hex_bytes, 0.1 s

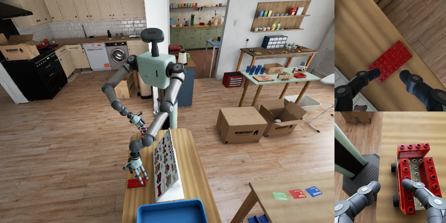R -237 947 1039, 63 77 12, 20 -1 -98, 33, tips 0 -25 145, 23 101 131, 0 26 149, -23 101 131. L -252 953 557, -16 97 -20, -79 0 62, 29, tips 0 24 144, 23 -103 129, 0 -23 146, -23 -103 129. Base. Camera 1883, -2 61 79, 100 3 0

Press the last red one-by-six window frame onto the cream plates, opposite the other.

8077F8801800800800AF38008008008008008008007F57EB800800800800800800800800800C5A800800800800800800800800800800800800800800800
